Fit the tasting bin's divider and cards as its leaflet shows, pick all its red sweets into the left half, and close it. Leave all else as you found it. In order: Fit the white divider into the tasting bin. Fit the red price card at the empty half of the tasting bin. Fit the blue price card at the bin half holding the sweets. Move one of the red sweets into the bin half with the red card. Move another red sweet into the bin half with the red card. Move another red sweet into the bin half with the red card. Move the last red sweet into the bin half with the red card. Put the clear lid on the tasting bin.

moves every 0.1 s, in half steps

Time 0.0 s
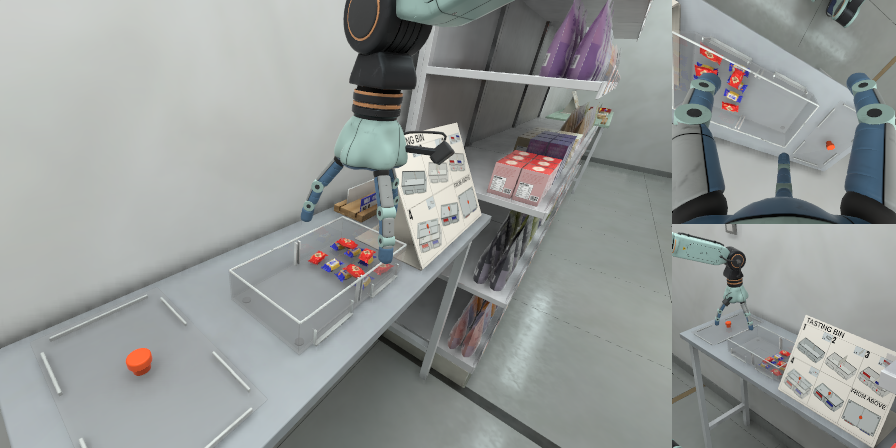C528 R512553351500600501432500427142t500418647i571541647m429541647e562468283

hold
R500494500
R500484500
R500478500
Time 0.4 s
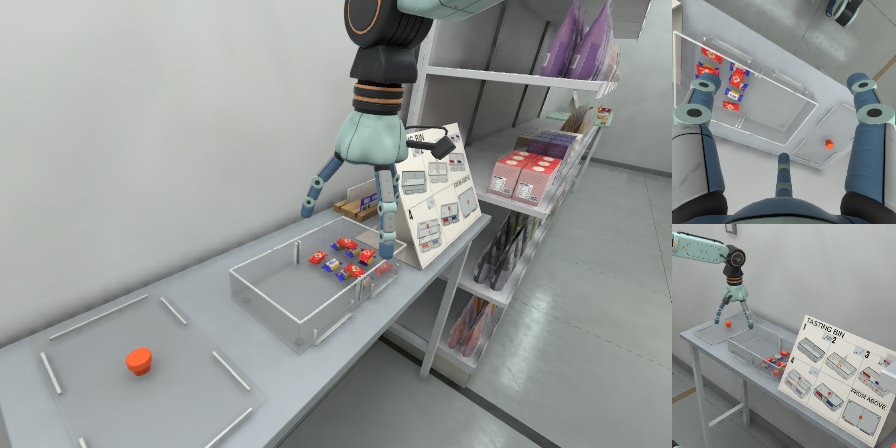C528 R512552351500600501432500427142t500418647i571541647m429541647e562468282

R500478500
R500484500
R500492500
hold
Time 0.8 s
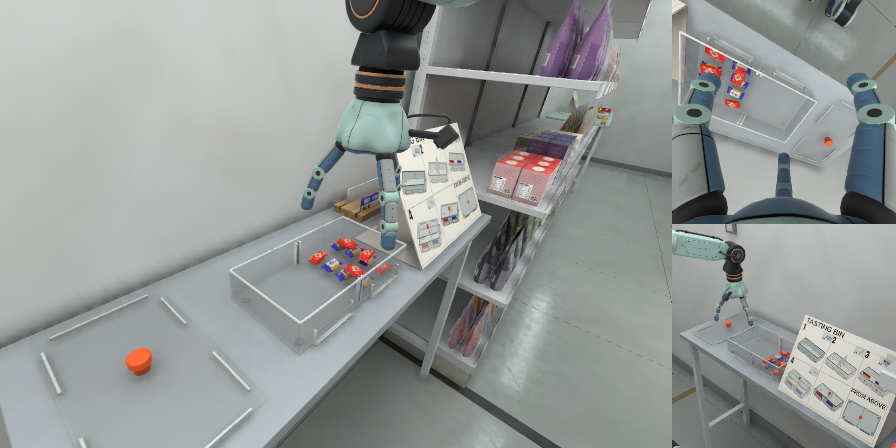C528 R512548351500600501432500427142t500418647i571541647m429541647e562467282

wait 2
B502497501
B505492504
B509487506
B513482508
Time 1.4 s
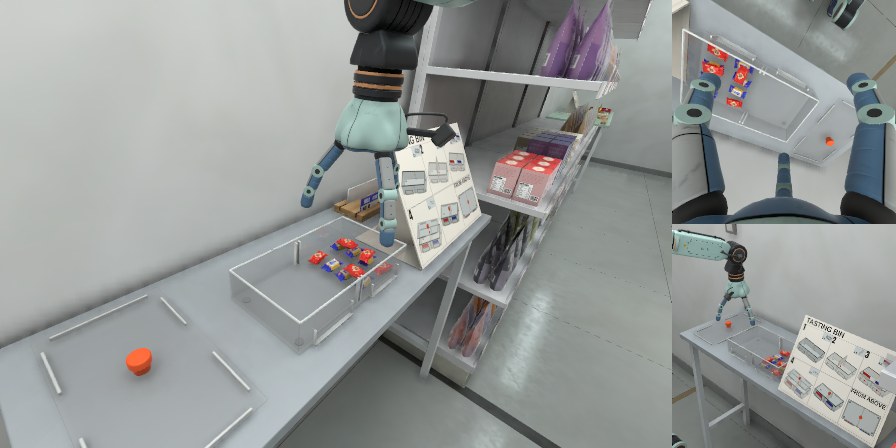C528 R512548353500600501433501426142t500418647i571541647m429541647e563467285

B516478510
B519474513
B521471514
B523468515
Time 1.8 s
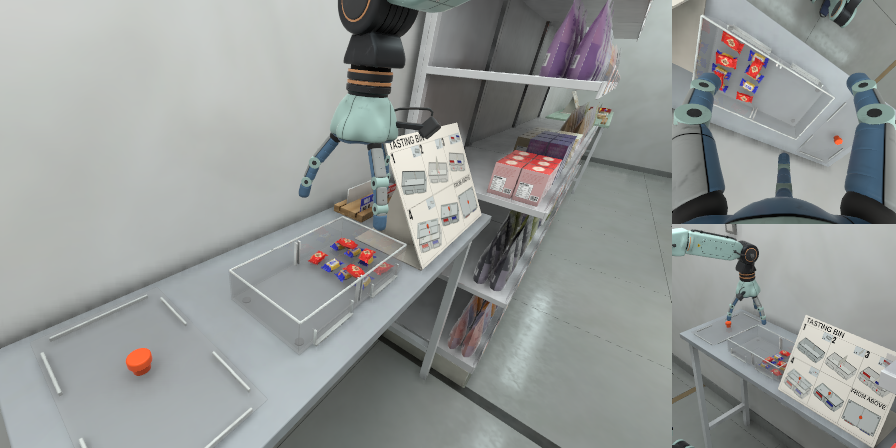C528 R511548362500600501435501424142t500418647i571541647m429541647e564467298

B524466516
B526464518
B527463518
B527464517
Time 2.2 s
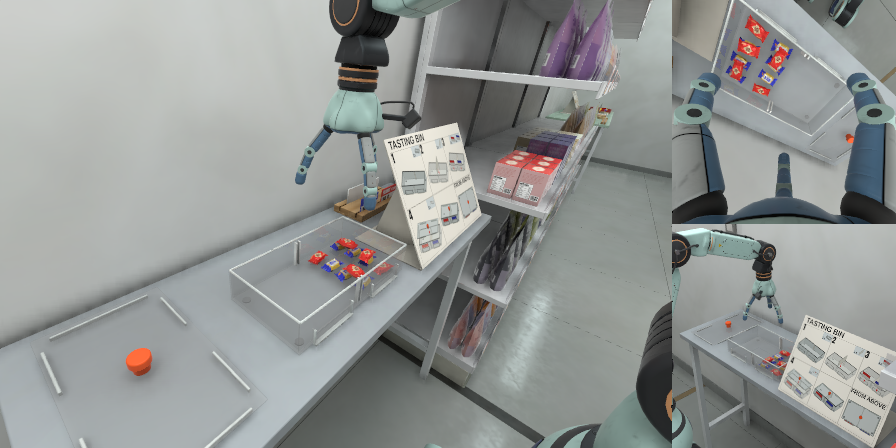C528 R508548380500600501439500421142t500418647i571541647m429541647e564467316

B526464517
B525465517
B523468516
B521471514
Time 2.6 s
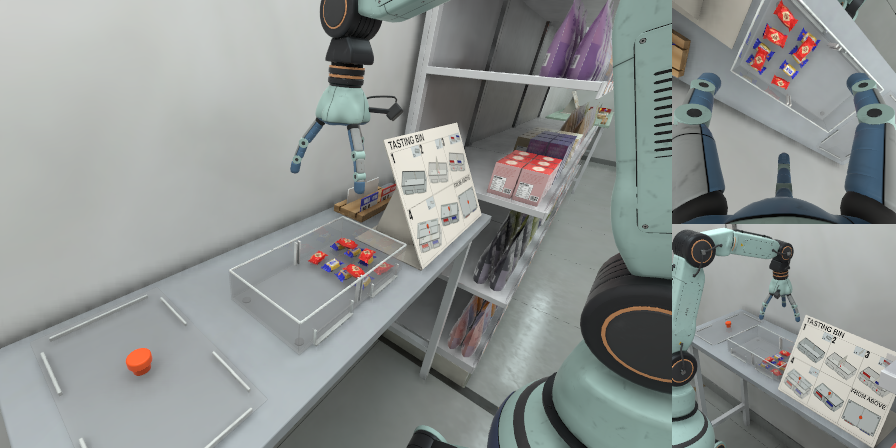C528 R504548393500600501443500418142t500418647i571541647m429541647e564467333

B520473513
B517476511
B514481509
B510486507
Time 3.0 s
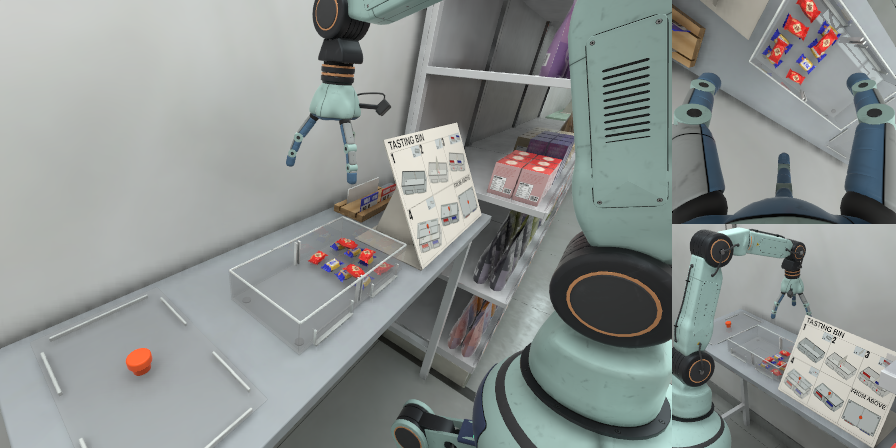C528 R501548405500600500446500416142t500418647i571541647m429541647e563468346

B506491505
hold
hold
hold
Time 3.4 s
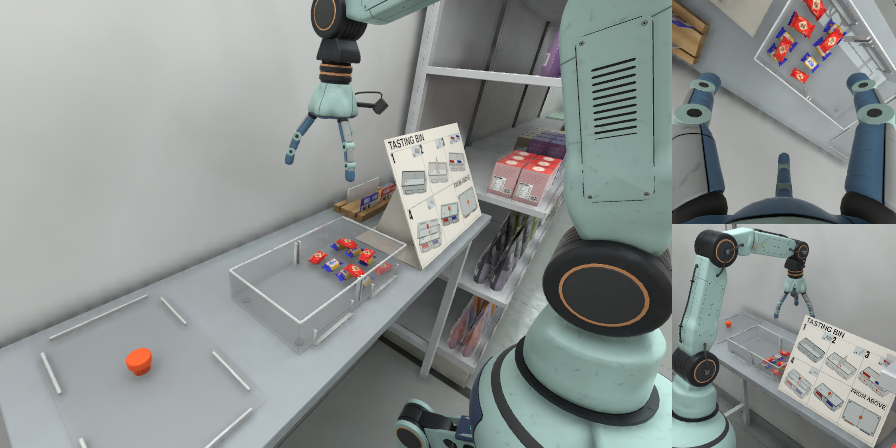C528 R500548406500600501447500415142t500418647i571541647m429541647e562468348

hold
hold
hold
hold
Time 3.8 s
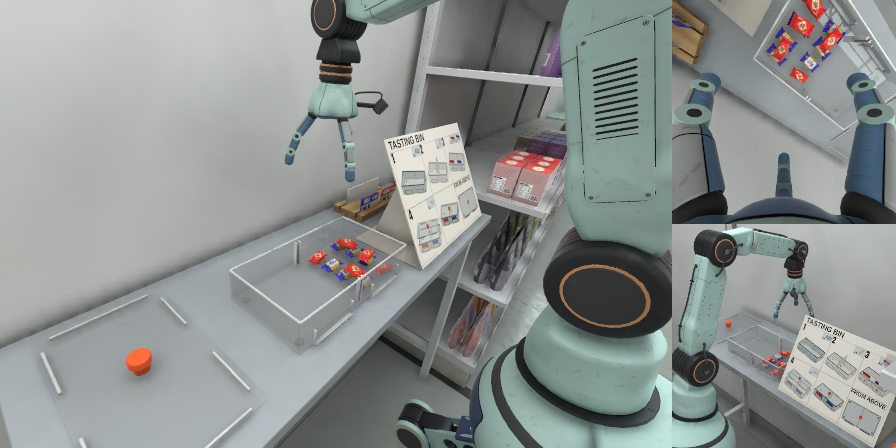C528 R500548406500600501447500415142t500418647i571541647m429541647e563467348

R506502520500514500500t500509500i492495500m508495500
R513502546502532501500t500512500i490494500m510494500
R518504571503548502500t500511500i491495500m509495500
R523506589502560504500t500508499i491495499m509495499
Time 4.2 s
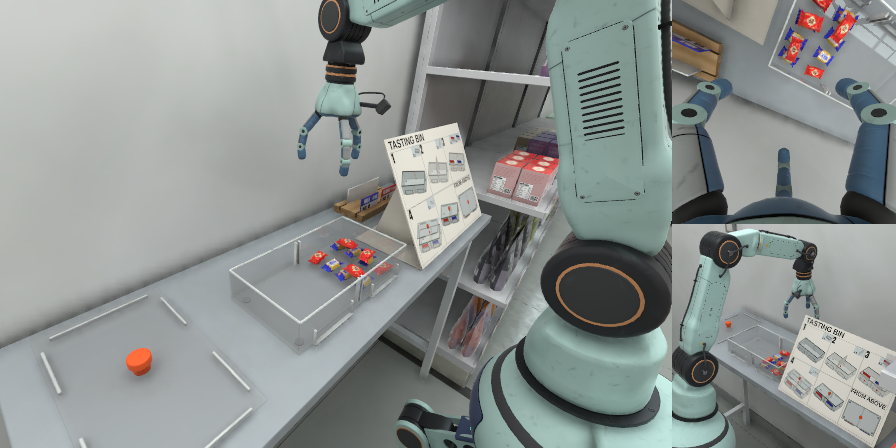C528 R503549418499600502426500433122t500431647i560535647m440535647e561469352

R527510598502566504500t500506500i491495500m509495500
R528512600502568504500t500505500i491495500m509495500
R531516599502568504500t500506500i490494500m510494500
R535520597504566505500t500507500i490494500m510494500
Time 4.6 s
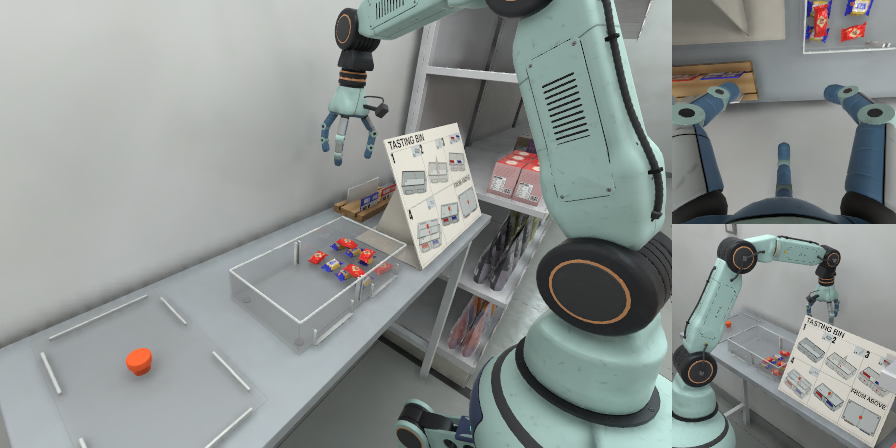C528 R510552439497600503403498477099t500439647i548528647m452528647e558474363

R539528594504566505500t500508500i490494500m510494500
R544536593502566504500t500508500i490494500m510494500
R547548593501564506500t500508500i490494500m510494500
R546558590503558507500t500508500i489494500m511494500
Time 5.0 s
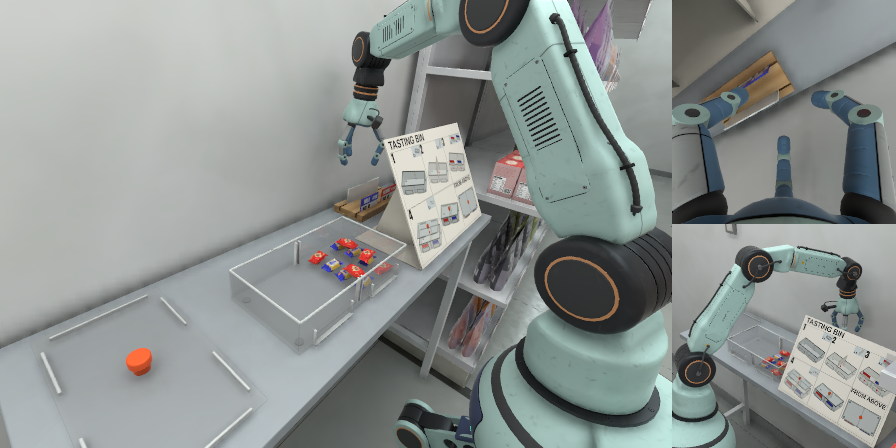C528 R520560459495600506403494525073t500449647i536521647m464521647e557481376

R545566589503552507500t500509500i489494500m511494500
R540568586504544505500t500512500i489494500m511494500
R532570586504540505500t500512500i489494500m511494500
R522564579502534504500t500512500i490494500m510495500
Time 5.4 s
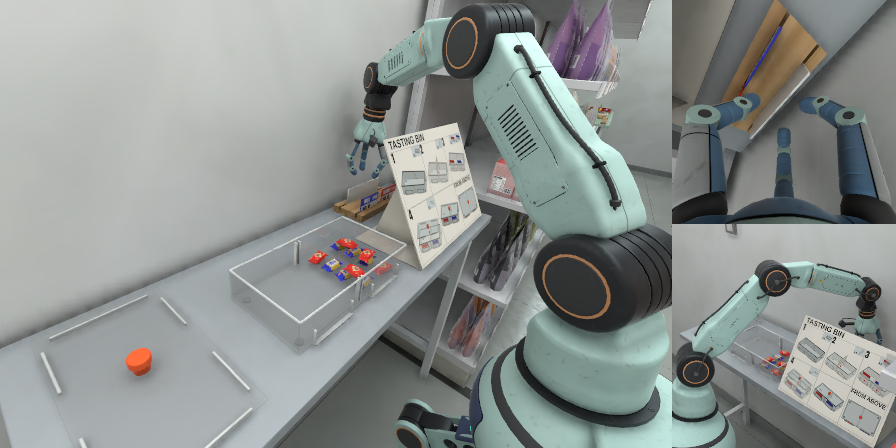C528 R528575478494599509417490555044t500463647i523513647m477513647e558492390

R512550563502524504500t500513500i495497500m505497500
R505534544502516504500t500513500i497498500m503498500
R502516523t500503499i495497498m505497498
Rt500508496i486492493m514492493
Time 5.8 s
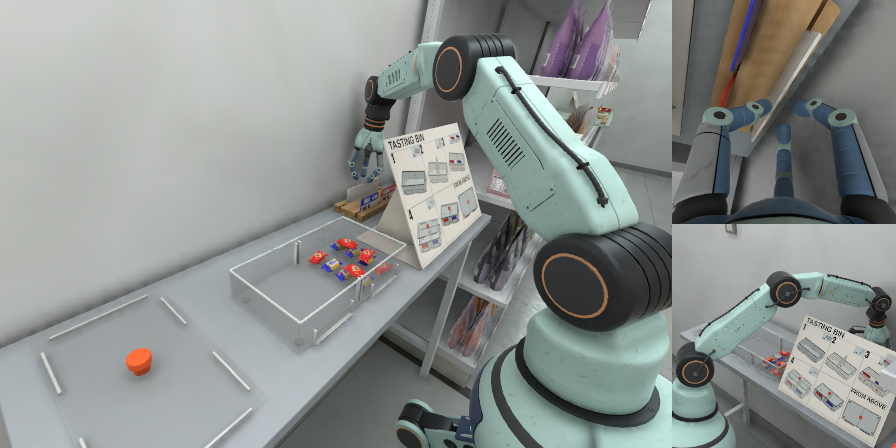C528 R529581486493599510423488563026t500475646i517510646m483510646e558501399

Rt500504499i496498498m504498498
Rt500510498i493496497m507496497
Rt500512496i489494494m511494494
Rt500498502i507504503m493504503
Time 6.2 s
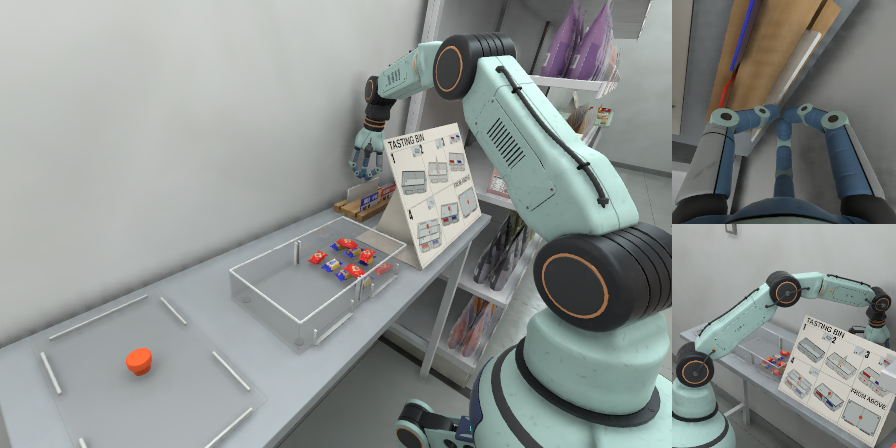C528 R529581486493599510423488563002t500487642i506503641m493504641e558501398

hold
hold
R506516502
R511532502
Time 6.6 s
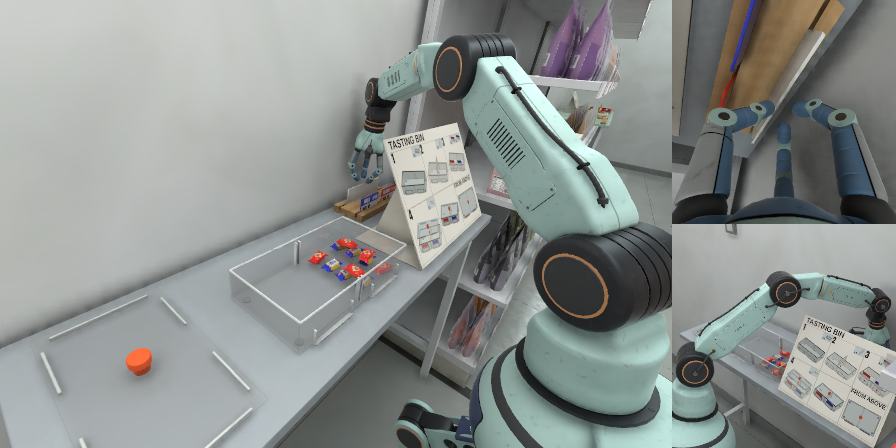C528 R530583486493599510423488563025t500479647i517510646m483510646e559501399

R509534501
R506528499
R503516499
hold
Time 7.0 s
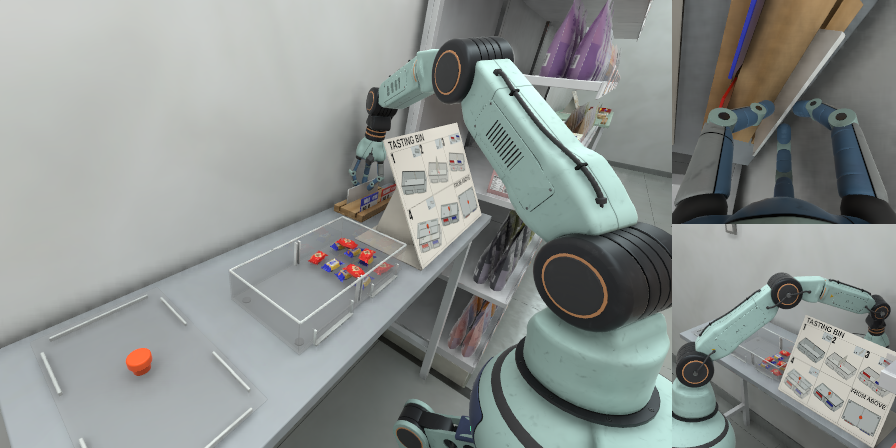C528 R531588486493599510423488563025t500479647i518510646m482510646e559502399

R500502500
hold
Rt500505500i496498501m503498501
hold
R500502500t500505500i496498500m504498500
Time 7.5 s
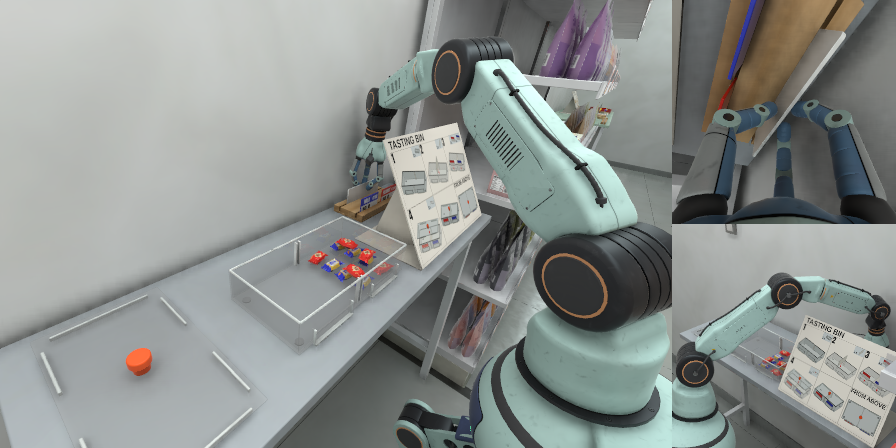C528 R531588486493599510423488563019t500483647i515509647m484509647e559502400

Rt500505500i495497500m505497500
Rt500505500i495497500m505497500
Rt500505500i495497500m505497500
Rt500501499i494497499m506497499
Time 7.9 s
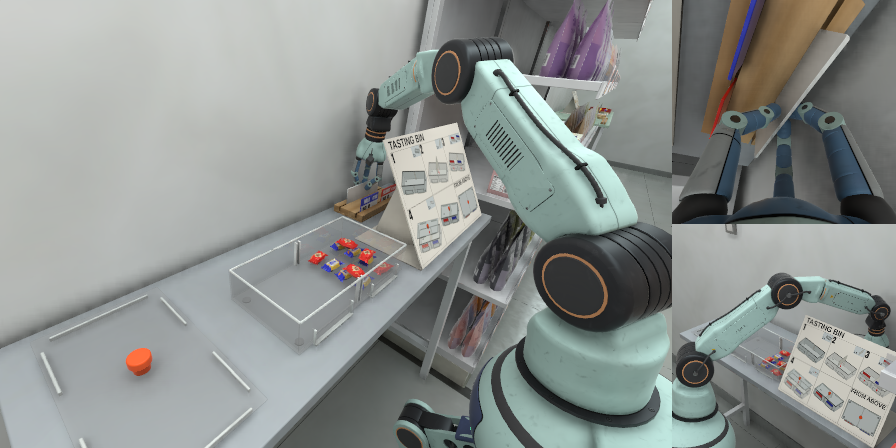C528 R531588486493599510423488563008t500488647i510506647m490506647e559503400

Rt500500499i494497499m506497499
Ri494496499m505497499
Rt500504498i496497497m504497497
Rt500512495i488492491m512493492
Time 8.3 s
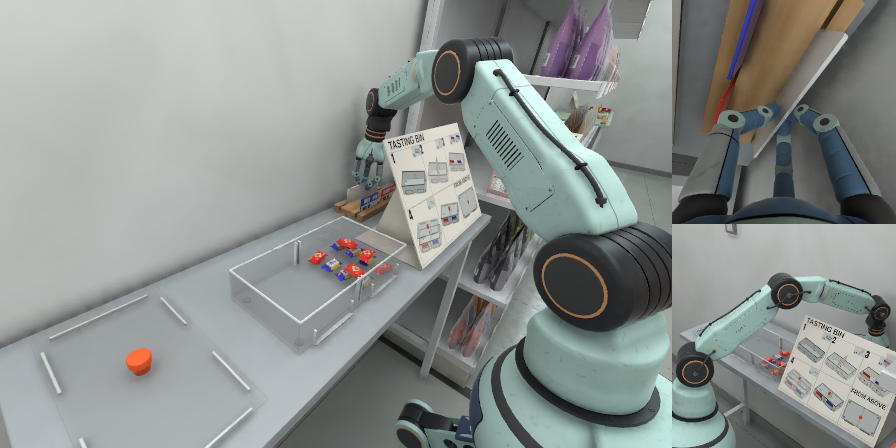C528 R531589486493599510423488563003t500487647i506504647m493504646e559503400

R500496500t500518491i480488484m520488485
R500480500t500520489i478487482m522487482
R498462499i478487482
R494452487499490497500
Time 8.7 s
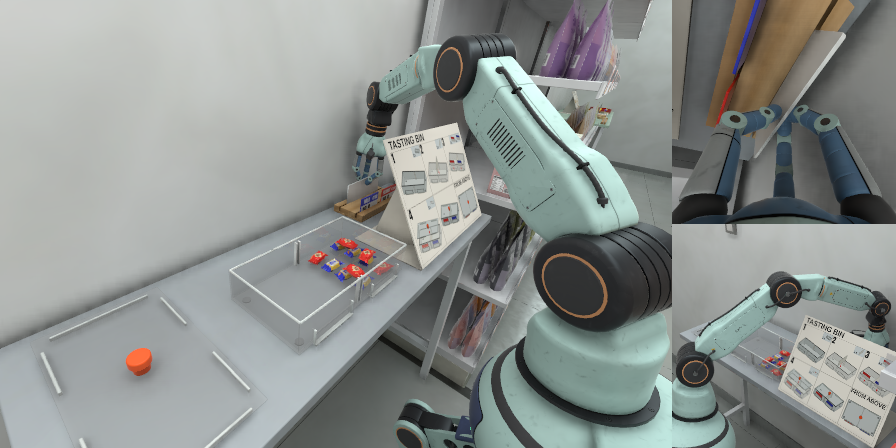C528 R531583486493599510423488562000t500489646i505503645m495503645e559501399

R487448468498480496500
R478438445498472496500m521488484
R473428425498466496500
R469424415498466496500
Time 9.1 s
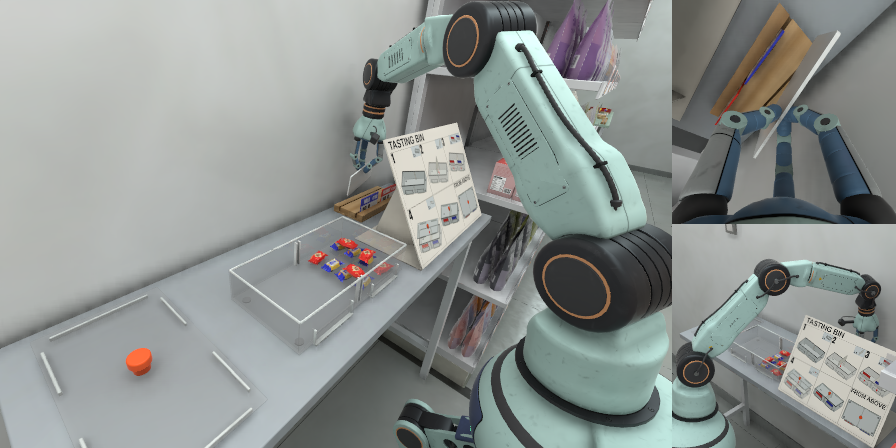C528 R526569473494599508411491544000t500489646i505503645m495503645e558491390

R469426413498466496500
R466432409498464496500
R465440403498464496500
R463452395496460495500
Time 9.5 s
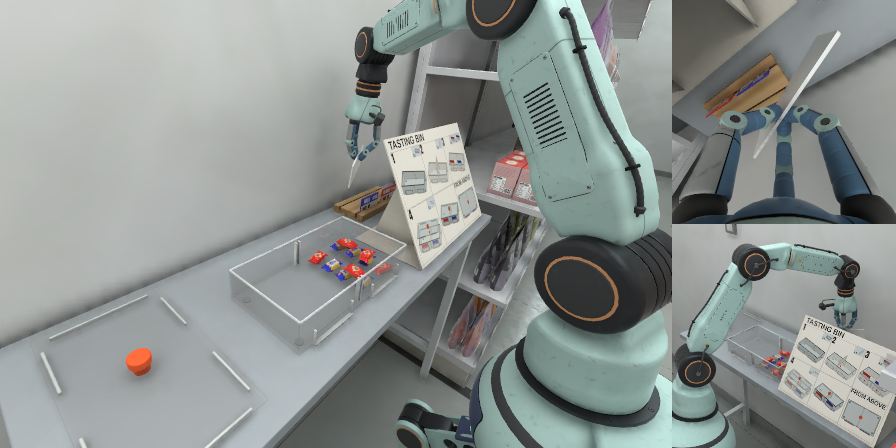C528 R519557455495600506403493522000t500489646i505503645m495503645e558479374

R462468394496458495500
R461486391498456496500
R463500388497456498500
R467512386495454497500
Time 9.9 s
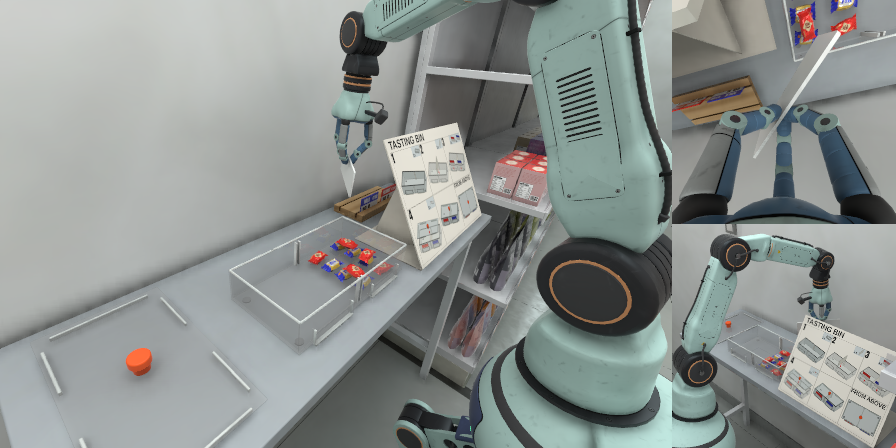C528 R510553428496600503401497486000t500489646i505503645m495503645e560471359

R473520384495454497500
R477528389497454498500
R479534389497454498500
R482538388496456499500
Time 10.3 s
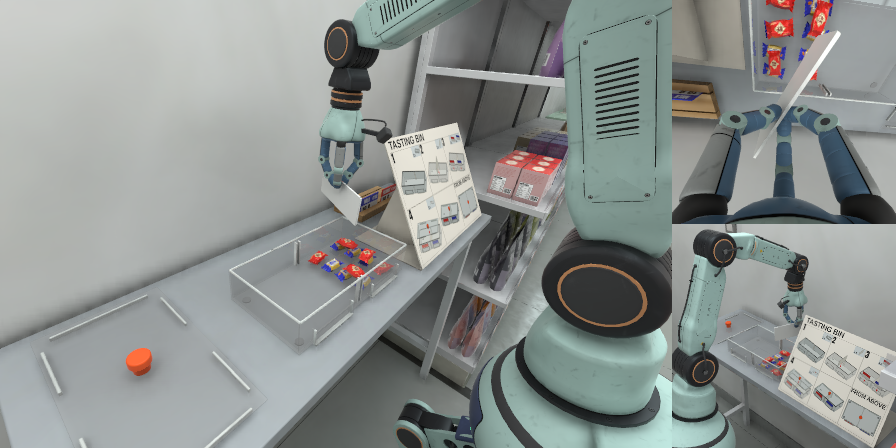C528 R505560404498600501412499453000t500489646i505503645m495503645e564467348

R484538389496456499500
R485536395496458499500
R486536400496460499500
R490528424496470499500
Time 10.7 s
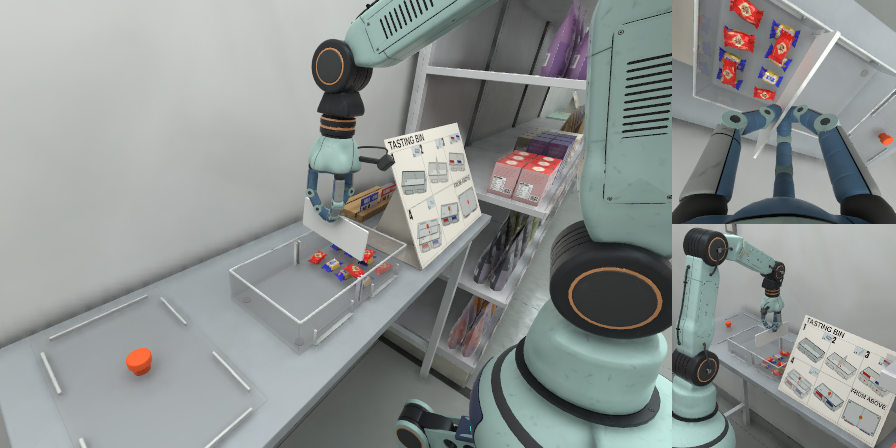C528 R502567384499600499428498431000t500489646i505503645m495503645e567465342

R492518450497480501500
R496510476497490501500
hold
R500500500
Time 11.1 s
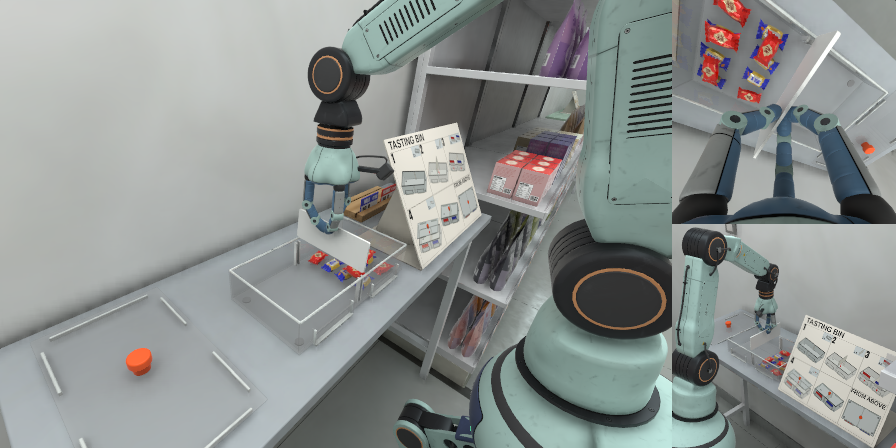C528 R501570377499600497435497424000t500489646i505503645m495503645e567465341

hold
hold
R495504504501500491500
R490508505501502484500
R491512503
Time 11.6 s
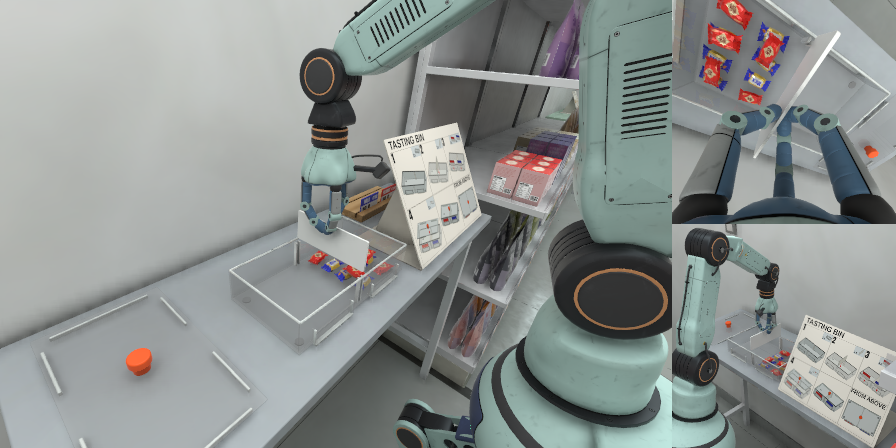C528 R500570378505600497434501425000t500489646i505503645m495503645e564466343

R497512501
R499508502
R498506503502500501500
R498508503503500502500
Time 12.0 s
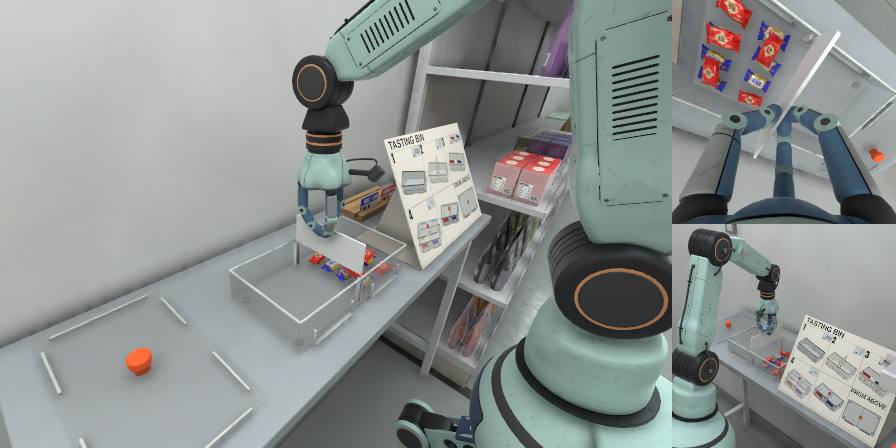C528 R499573378506600498434502425000t500489646i505503645m495503645e562467344

R501514498504500505500
R502518497
R505524496503500502500
R504532498
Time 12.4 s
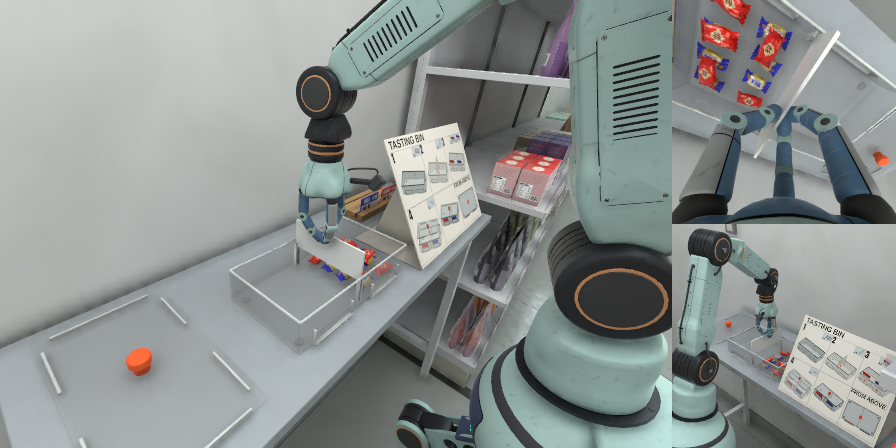C528 R499576378504600500434502425000t500489646i505503645m495503645e562467344

R502540497
R500540500
R500536500
R503530499
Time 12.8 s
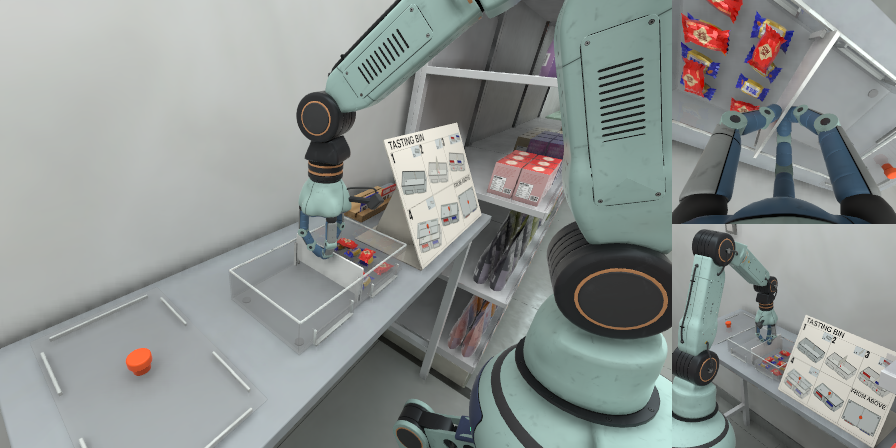C528 R500585378504600500434503425000t500489646i505503645m495503645e558469346

R501524498
hold
R500504500
hold
hold
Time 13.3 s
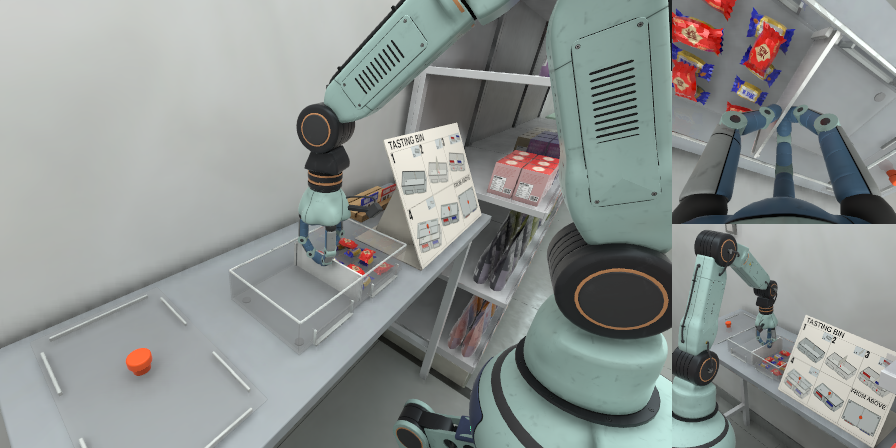C528 R499588378503600501434503425000t500488647i505503646m495503645e556469347

Rt500510495i489493493m511493493
R501502498t500501500i499500500m501500500
Rt500498500i502501500m498501500
Rt500496500i503502500m497502500
Rt500493500i507504500m493504500
R499496502t500493499i507504500m493504500
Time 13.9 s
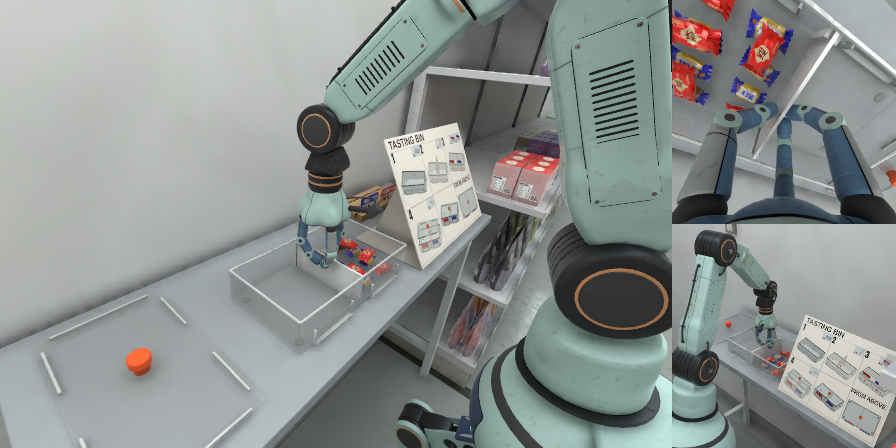C528 R500588377503600500434503425009t500484647i509506646m491506646e556469347

R499476502t500498500i506503501m494503501
R499454504499502502500t500501500i504502501
R501440520499514502500
R502438544502528501500
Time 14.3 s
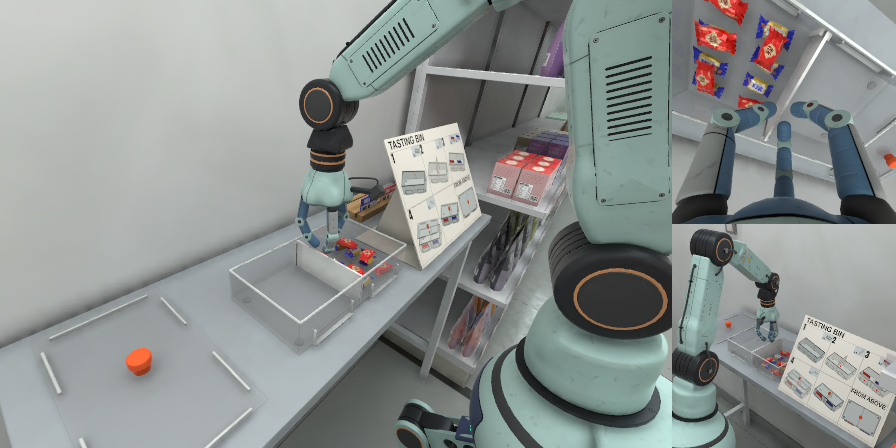C528 R500578380502600500429502430019t500482647i515509647m485509646e561467345

R502450578502544501500
R505466606500554500500m499500500
R508482620501558498500
R508490623503558499500
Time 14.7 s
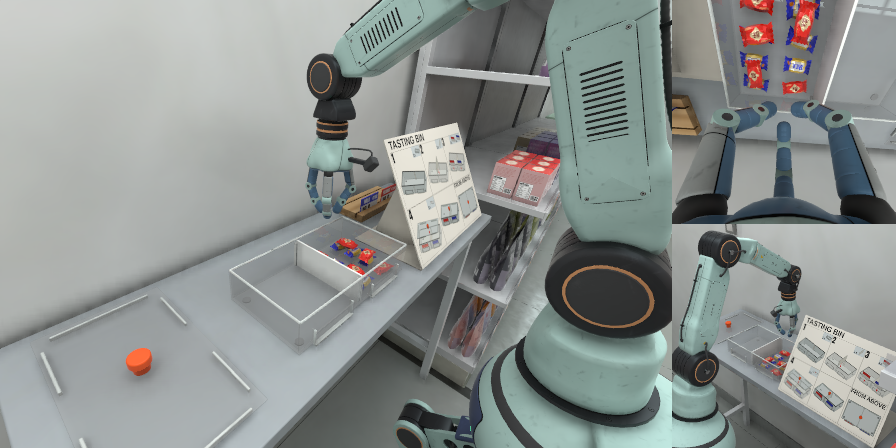C528 R501571400502600499409502458020t500482647i515509647m485509646e559469350

R511496622503556499500
R514502621503554499500
R517508621504554501500
R522510620503554502500
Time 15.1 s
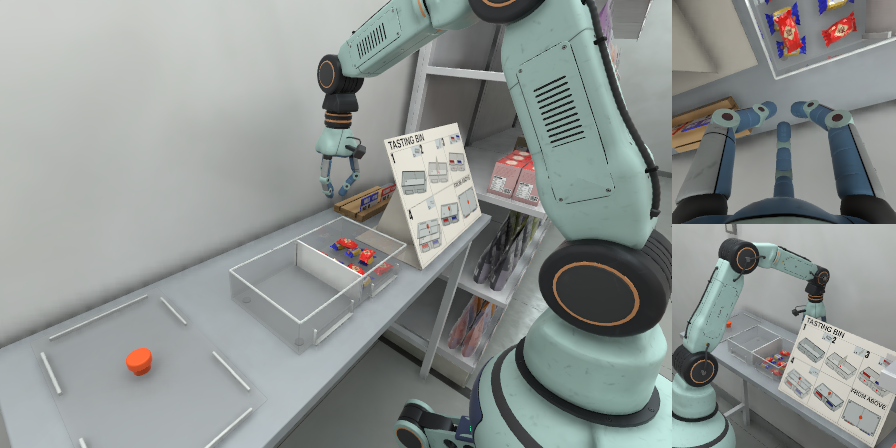C528 R505572430502600500400502504020t500482647i515509647m485509647e553476364

R532514616502550501500
R544518612502544501500
R557520606503538499500
R567518599503532499500
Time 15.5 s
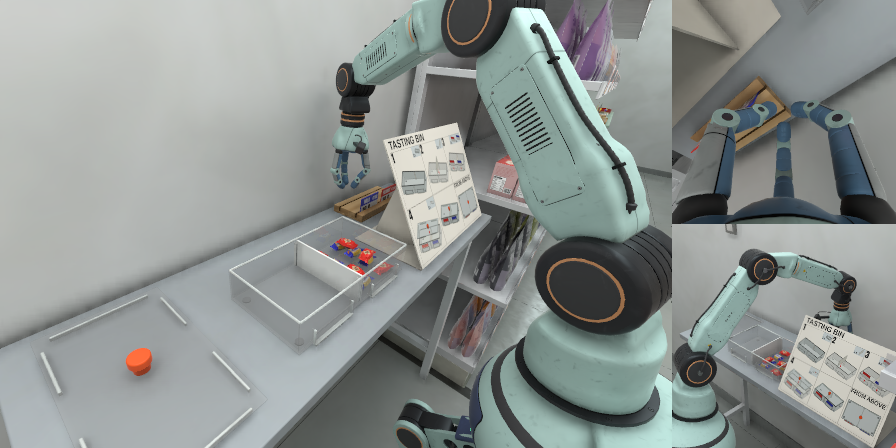C528 R516575453501600499406502535020t500482647i515509647m484509647e552485378

R577520594502528501500
R582520587502522501500
R586520585502522501500
R587520583503522499500
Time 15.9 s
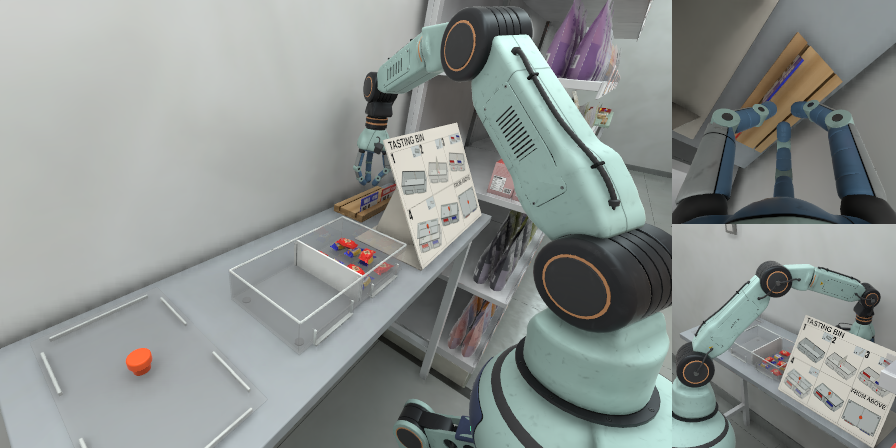C528 R534579472500600499414501551020t500482647i515509647m484509647e558493391

R588520581503522499500
R581520574502520501500
R564516556502516501500
R544510538501512498500
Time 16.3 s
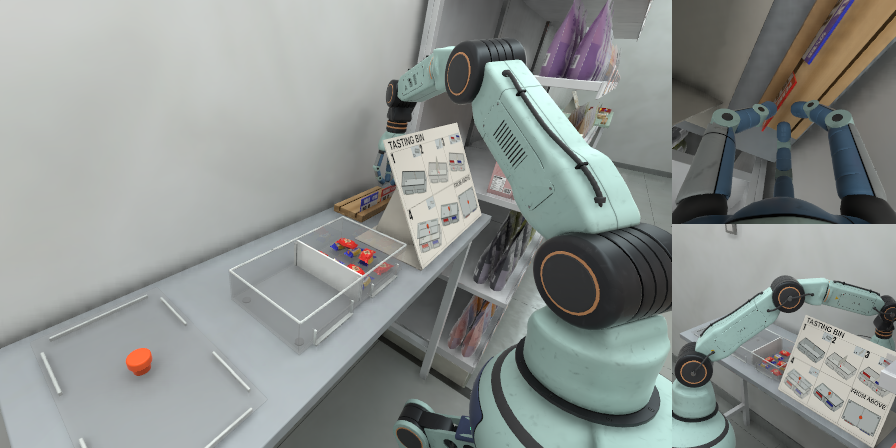C528 R549583485500600499421500562020t500482647i515509647m484509647e565502402

R520504518
R506502506
R500500500502500501500
hold
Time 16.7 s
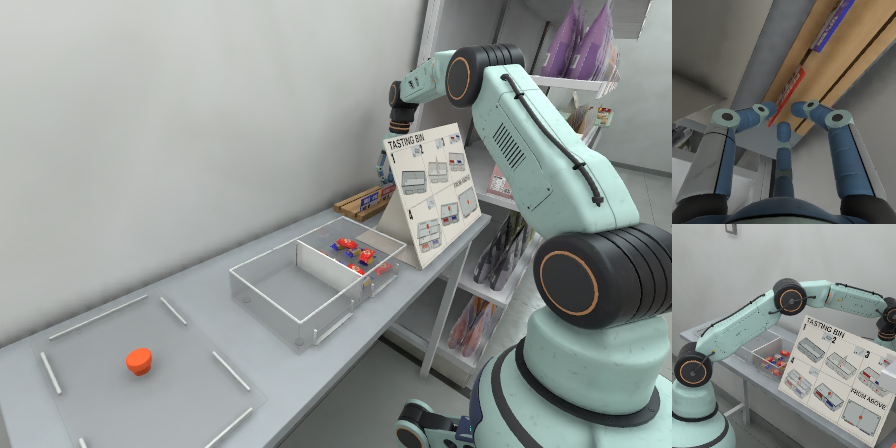C528 R552583487500600500423500564020t500482647i515509647m484509647e566504404

hold
hold
R496508495
R495516490
